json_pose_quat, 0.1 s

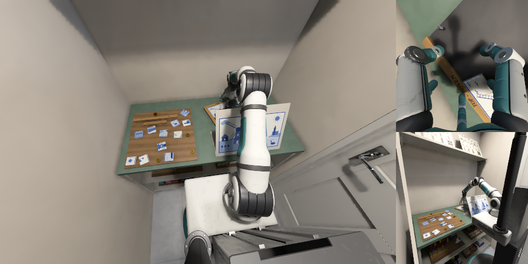R 768 -182 43, 21 -15 -97, -28 94 -21, 115, tips 0 -65 147, 62 -20 147, 40 52 147, -39 53 146, -62 -20 147. Base. Head -8 56. Camera 14 176 778, 55 -8 -83, -13 -99 0
{"arm": {"position": [0.768, -0.182, 0.043], "rotation": [0.091, -0.149, 0.980, -0.092], "gripper": 0.115, "thumb": [0.000, -0.065, 0.147], "index": [0.062, -0.020, 0.147], "middle": [0.040, 0.052, 0.147], "ring": [-0.039, 0.053, 0.146], "little": [-0.062, -0.020, 0.147]}, "base": [0.000, 0.000, 0.000], "head": [-0.135, 0.977]}

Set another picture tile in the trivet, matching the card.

{"arm": {"position": [0.766, -0.184, 0.043], "rotation": [0.091, -0.148, 0.981, -0.091], "gripper": 0.114, "thumb": [0.000, -0.066, 0.147], "middle": [0.036, 0.054, 0.147]}, "head": [-0.136, 0.977]}
